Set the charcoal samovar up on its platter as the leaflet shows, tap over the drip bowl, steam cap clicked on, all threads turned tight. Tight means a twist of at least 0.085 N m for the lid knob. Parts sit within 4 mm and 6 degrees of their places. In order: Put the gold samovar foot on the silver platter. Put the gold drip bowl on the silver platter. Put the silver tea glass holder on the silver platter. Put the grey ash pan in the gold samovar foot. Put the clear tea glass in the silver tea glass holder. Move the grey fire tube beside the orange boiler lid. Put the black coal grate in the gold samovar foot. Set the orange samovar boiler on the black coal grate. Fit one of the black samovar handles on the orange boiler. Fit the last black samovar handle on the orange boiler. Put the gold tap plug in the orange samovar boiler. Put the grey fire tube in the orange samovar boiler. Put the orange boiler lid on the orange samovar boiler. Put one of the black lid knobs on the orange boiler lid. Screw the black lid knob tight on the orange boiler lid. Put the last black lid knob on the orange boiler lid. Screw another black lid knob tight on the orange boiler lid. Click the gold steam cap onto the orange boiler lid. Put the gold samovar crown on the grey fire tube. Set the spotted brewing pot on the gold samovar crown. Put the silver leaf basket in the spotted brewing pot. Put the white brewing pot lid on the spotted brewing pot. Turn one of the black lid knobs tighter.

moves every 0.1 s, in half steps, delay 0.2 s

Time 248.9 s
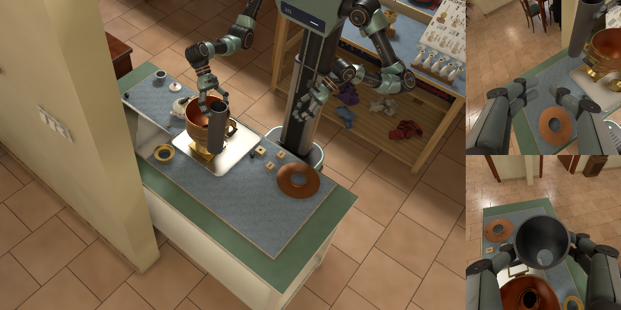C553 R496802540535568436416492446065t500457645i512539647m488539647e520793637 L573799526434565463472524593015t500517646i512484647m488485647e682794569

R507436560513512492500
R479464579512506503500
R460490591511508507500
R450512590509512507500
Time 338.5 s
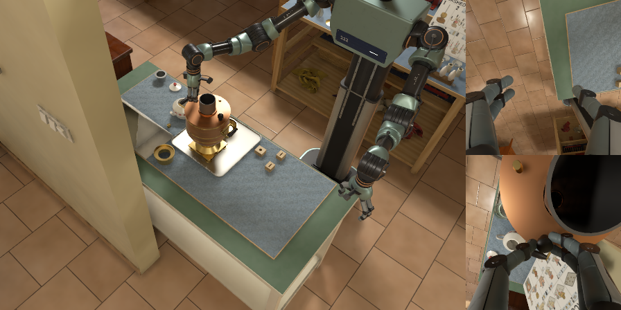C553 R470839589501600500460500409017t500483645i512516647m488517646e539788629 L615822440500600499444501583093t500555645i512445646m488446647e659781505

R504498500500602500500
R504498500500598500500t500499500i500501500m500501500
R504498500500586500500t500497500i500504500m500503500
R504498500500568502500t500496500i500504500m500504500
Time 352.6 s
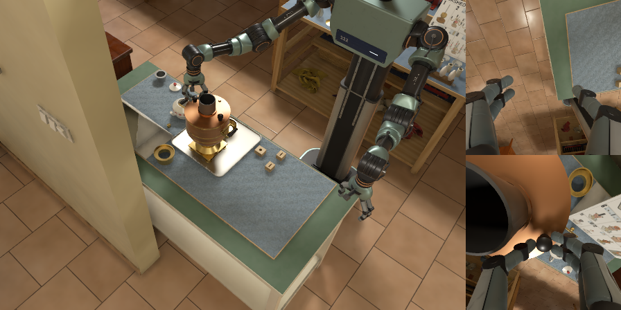C553 R470839588500600501400500496023t500480645i512520647m488520646e539788628 L615822440500600499444501583093t500555645i512445646m488446647e659781505

R502496504500390500500t500499500
R500498504500390500500
R500498502500392500500t500502500i500497500m500497500
R502498502500406500500t500504499i500497499m500498500
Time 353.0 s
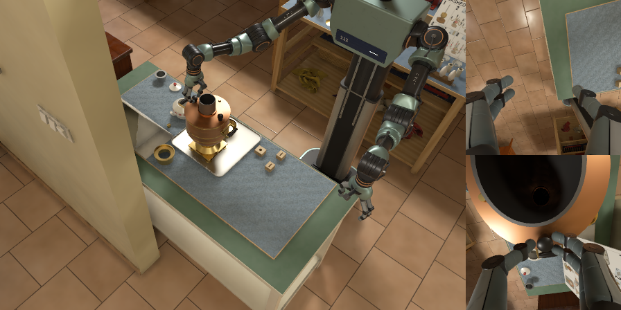C553 R470839588500600501432500426025t500479645i512521647m488521646e539788629 L615822440500600499444501583093t500555645i512445646m488446647e659781505

R502496502500426500500t500502500i500497500m500498500
R502496502500454500500t500503499i500497499m500498499
R502496502500492500500t500506498i500495499m500496499
R504498502500542500500t500508498i500493498m500495499
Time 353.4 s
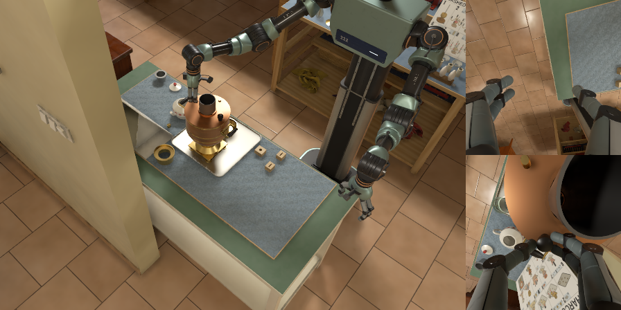C553 R469839588500600500492500400021t500481645i512519647m488518646e539787629 L615822440500600499444501583093t500555645i512445646m488446647e659781505

R506498501500588500500t500506498
R506496501500608502500t500506498
R506498499500612502500t500505498i500495498m500497499
R504498500498610500500t500504499i500496499m500498500
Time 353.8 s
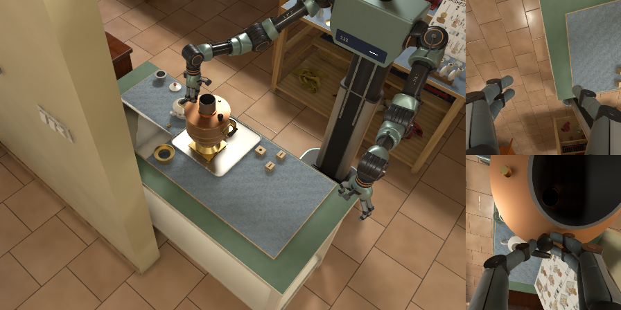C553 R470839588500600501442500419018t500483645i512518646m488517646e539788629 L615822440500600499444501583093t500555645i512445646m488446647e659781505

R504496500498608500500t500503499i500497499
R504496500500596500500t500501500i500499500m500499500
R504498500500574500500t500499500i500501500m500501500
R502498500500544502500t500498500i500502500m500502500
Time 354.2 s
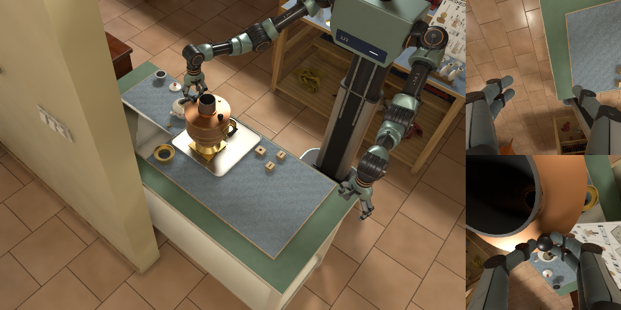C553 R470839588500600500401500483019t500482645i512518647m488517646e539788628 L615822440500600499444501583093t500555645i512445646m488446647e659781505

R502498502500516502500t500498500i500503500m500503500
R504498502500504500500i500502500
hold
Rt500499500
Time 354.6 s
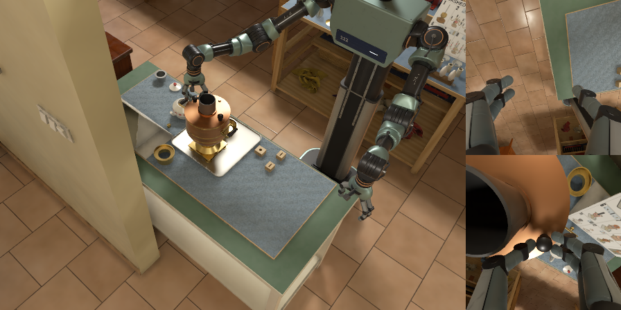C553 R470839588499600501400499503024t500479645i512521647m488520647e539788628 L615822440500600499444501583093t500555645i512445646m488446647e659781505

hold
R504496502500492500500t500499500m500501500
R504496504498452500500t500499500
R502496504498410500500
R503498506500392500500
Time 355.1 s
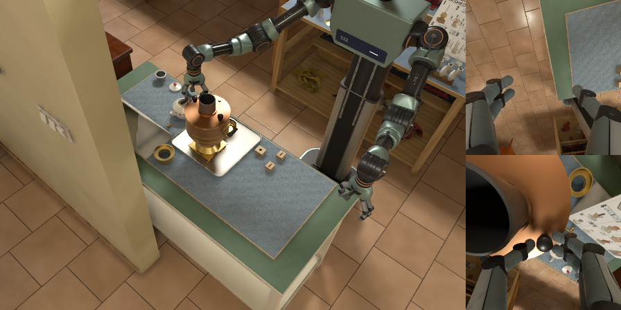C553 R470839588500600501400500497026t500478645i512521647m488521647e539788628 L615822440500600499444501583093t500555645i512445646m488446647e659781505

R502498504500388500500
R502498504500390500500
R500496502500394500500t500503500i500496500m500496500
R502496502500406500500t500503499i500497499m500497499
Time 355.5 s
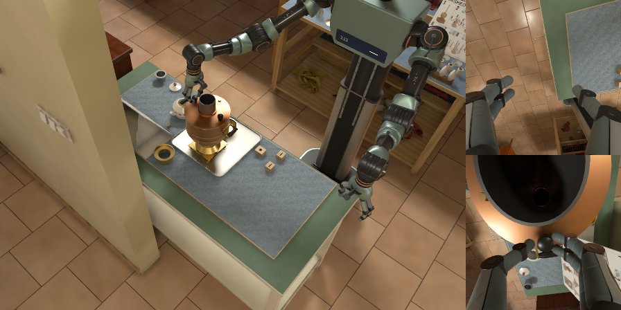C553 R470839588500600500441500419026t500478646i512521647m488521647e539788629 L615822440500600499444501583093t500555645i512445646m488446647e659781505

R502496502500424500500t500503500i500497500m500497500
R502498504500458500500t500504499i500497499m500498499
R502498504500490500500t500507497i500494498m500495498
R504498502500542500500t500509497i500493498m500493498
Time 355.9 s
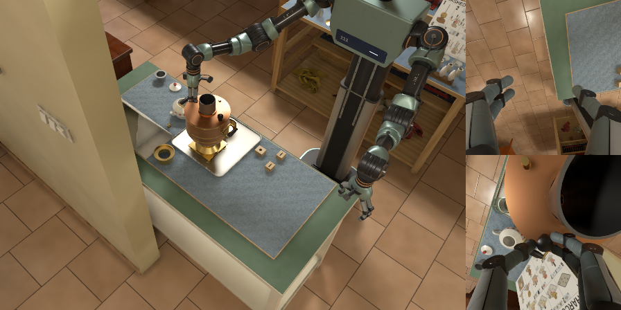C553 R470839588500600500490500401021t500481645i512519647m488519646e539788629 L615822440500600499444501583093t500555645i512445646m488446647e659781505

R506496501500586500500t500506498m500495499
R506496501500608500500t500506498m500494499
R504496502500612500500
R504496500500610500500m500495498
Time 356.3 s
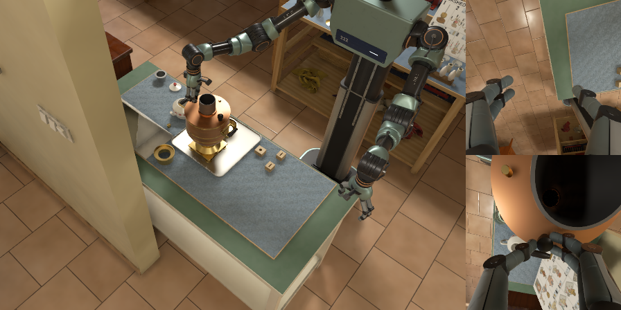C553 R470839588500600500443500418018t500483645i512518646m488517646e539788629 L615822440500600499444501583093t500555645i512445646m488446647e659781505

R504498500500610500500t500504499i500496499m500497499
R504498500500596500500t500501500i500499500m500499500
R504496500500576500500t500499500i500501500m500501500
R504498500500544500500t500498500i500502500m500502500
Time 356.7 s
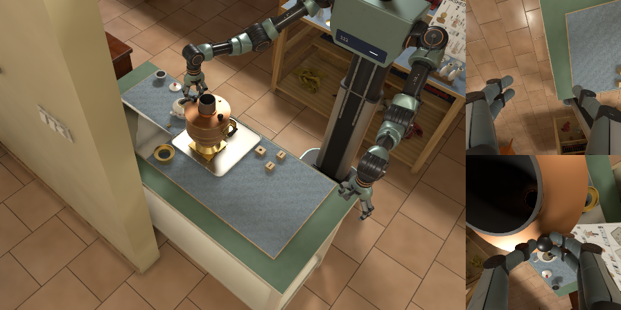C553 R470839588500600500402500482019t500482645i512518646m488517646e539788629 L615822440500600499444501583093t500555645i512445646m488446647e659781505

R502498502500510502500i500502500m500502500
R502498502500458502500
R502496504500412500500
R504496504500392500500
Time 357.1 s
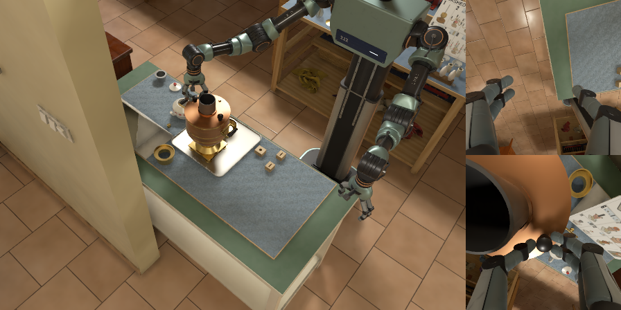C553 R470839588500600500400500496023t500480645i512520646m488519646e539788629 L615822440500600499444501583093t500555645i512445646m488446647e659781505

R502496504500392500500
R502498504500390500500t500499500i500501500m500501500
R500498502500392500500i500500501
R502498502500408500500t500503499i500497499m500497499
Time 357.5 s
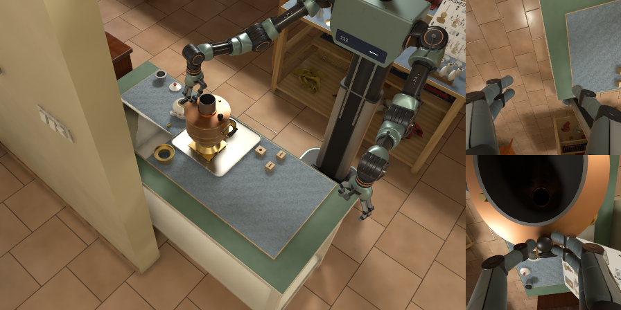C553 R470839588500600500441500419024t500479645i512520647m488520646e539788629 L615822440500600499444501583093t500555645i512445646m488446647e659781505

R502496502500424500500t500502500i500497500m500497500
R502496502500454500500t500503499i500497499m500497499
R502498502500490502500t500507498i500494498m500495499
R504498502500542502500t500511496i500491497m500493498
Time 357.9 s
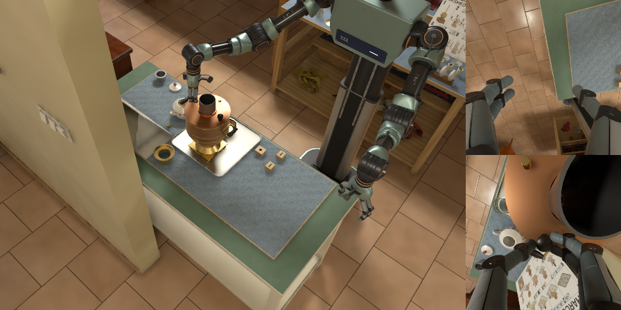C553 R470839588500600500490500400021t500481645i512519647m488518646e539788629 L615822440500600499444501583093t500555645i512445646m488446647e659781505

R506496501500588500500t500509497i500492497
R506496501498608500500i500492498
R504496500498610500500t500507498i500493498
R504496500500612500500i500494498m500496499
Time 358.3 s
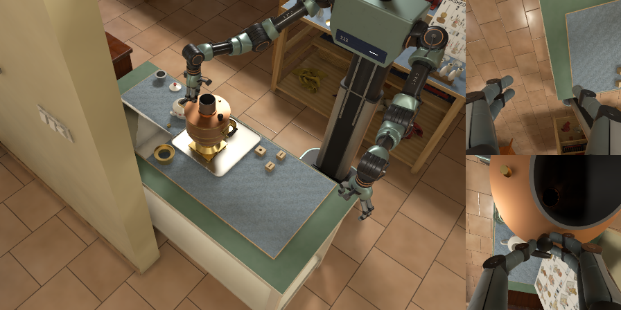C553 R470839588500600500452500412018t500482644i512517646m488517646e539788629 L615822440500600499444501583093t500555645i512445646m488446647e659781505

R504498500500606500500t500505499i500496499m500497499
R504498500500592500500t500502500i500499500m500499500
R504498500500576500500t500499500i500501500m500501500
R504498500500544500500t500498500i500502500m500502500
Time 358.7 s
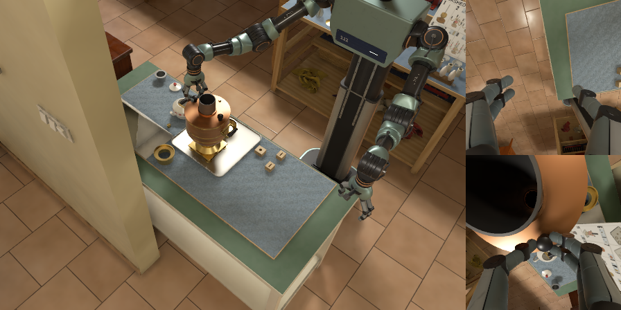C553 R470839588500600500402500482019t500482645i512518646m488517646e539788629 L615822440500600499444501583093t500555645i512445646m488446647e659781505

R504498502498510500500
R502496504498458500500
R502496504500412500500
R502496504500392500500
